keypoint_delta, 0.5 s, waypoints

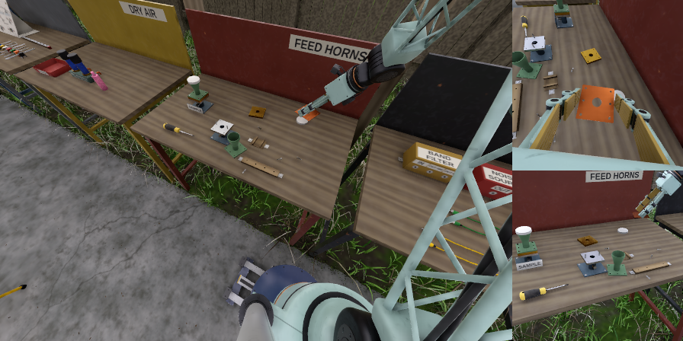R 256 523 703, -39 80 45, 76 0 65, 89. Camera 710, 0 84 55, 100 0 0

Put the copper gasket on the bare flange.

R326500504505500473456500484
